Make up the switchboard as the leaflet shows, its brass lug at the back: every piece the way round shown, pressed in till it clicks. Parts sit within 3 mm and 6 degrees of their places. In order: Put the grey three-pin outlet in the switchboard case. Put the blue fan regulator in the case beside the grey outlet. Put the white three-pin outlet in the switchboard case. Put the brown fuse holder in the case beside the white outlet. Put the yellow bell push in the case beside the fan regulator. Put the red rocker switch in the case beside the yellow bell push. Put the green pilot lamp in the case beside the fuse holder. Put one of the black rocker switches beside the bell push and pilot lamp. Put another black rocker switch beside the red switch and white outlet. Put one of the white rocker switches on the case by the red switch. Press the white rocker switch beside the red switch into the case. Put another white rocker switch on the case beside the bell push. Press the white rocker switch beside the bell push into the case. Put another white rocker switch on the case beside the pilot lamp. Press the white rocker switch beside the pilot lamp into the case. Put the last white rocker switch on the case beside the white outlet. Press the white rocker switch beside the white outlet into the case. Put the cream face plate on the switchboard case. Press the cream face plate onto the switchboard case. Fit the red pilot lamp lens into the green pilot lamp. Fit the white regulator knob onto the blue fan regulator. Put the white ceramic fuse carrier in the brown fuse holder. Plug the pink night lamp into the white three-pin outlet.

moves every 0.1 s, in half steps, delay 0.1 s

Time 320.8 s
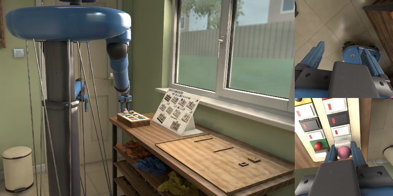C511 R458619726500600500415500448037e460553646 L368620731500600500594500466094e363577653

R500516500
R500520500
R500520500
R500526500
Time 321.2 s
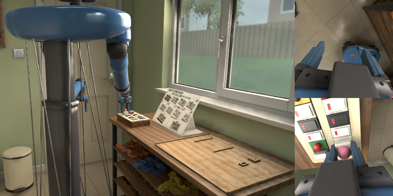C511 R458621726500600500414500448037e460553647 L368620731500600500594500466094e363577653

R500530500
hold
hold
R500512500
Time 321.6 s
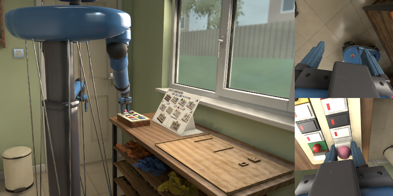C511 R458622726500600500414500448037e460552647 L368620731500600500594500466094e363577653

R500502500
R500498500
R500496500
R500494500
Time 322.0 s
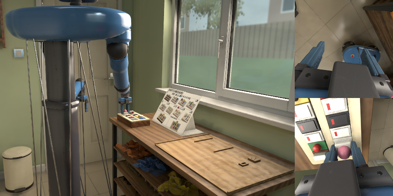C511 R458622726500600499414500448037e460553647 L368621731500600500594500466094e363577653

hold
hold
R498494501500500500516
hold
hold
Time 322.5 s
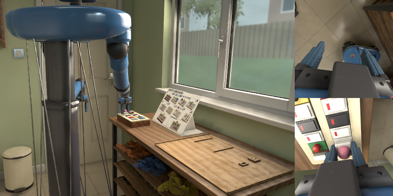C511 R458622726500600499414500448037e460553647 L368620731500600500594500466094e363577653

hold
hold
R501502497
R501494497
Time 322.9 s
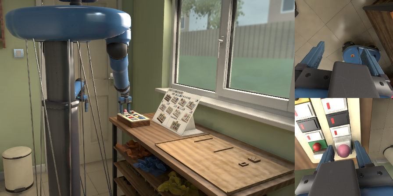C511 R458621726500600500414500448053e460553647 L368620731500600500594500466094e363577653

R502476499
R500462500
R499454498
R499448498
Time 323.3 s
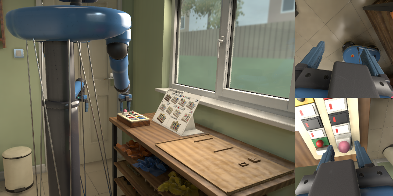C511 R458615726500600500414500448053e460554646 L368620731500600500594500466094e363577653

R500442500
R500446500
R500460500
R500476500
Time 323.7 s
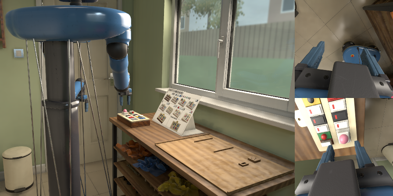C511 R458603726500600500414500448053e460554646 L368620731500600500594500466094e363577653

hold
hold
hold
hold
R499494498 L500496500
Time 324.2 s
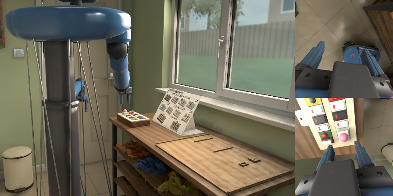C511 R458602726500600499414500448053e460553647 L368620731500600500594500466094e363577653

R499484498e500486500 L500484500e500486500
R500470500e500468500 L500468500e500468500
R500456500e500458500 L499456498e500458500
R501446497e500458500 L499448498e501458502
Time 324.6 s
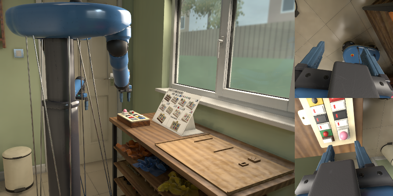C511 R458596726500600499414500448053e460550647 L368615731500600500594500466094e363574653

R501452497e500460500 L499452498e501460502
R500458500e500460500 L500458500e500460500
R500462500e500460500 L500462500e500460500
R500462500e500460500 L500462500e500460500
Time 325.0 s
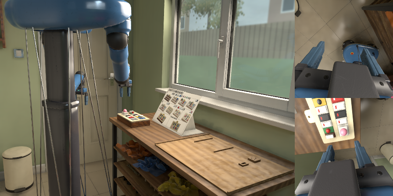C511 R458586726500600500414500448053e460540647 L368605731500600500594500466094e363564653

R500462500e500460500 L500460500e500460500
R500462500e500460500 L502460499e500460500
R500468500e499462498 L502468499e499460498
R499482498e499472498 L499484498e501472497
